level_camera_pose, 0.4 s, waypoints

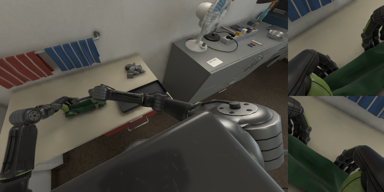R -318 544 306, -27 96 -11, -54 -6 84, 59, tips 16 8 124, 21 82 125, 4 83 126, -13 81 122, -28 78 109. L -424 540 263, 25 96 12, 24 6 -97, 51, tips 17 -10 125, 21 -76 125, 4 -77 126, -13 -75 122, -28 -74 109. Base. Head -26 57. Camera 1348, 0 84 54, 100 0 0
R420636326473596489446494584059t500500500i500500500m500500500r500500500l500500500 L394635316525596512524506403051t500500500i500500500m500500500r500500500l500500500 B500500500 E500500

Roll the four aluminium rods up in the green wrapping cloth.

R420635327473596489446494584042t500512500i500495500m500495499r500499500l500501500 L394635316525596512524506403036t498490499i500502500m500509499r500501500l501503500
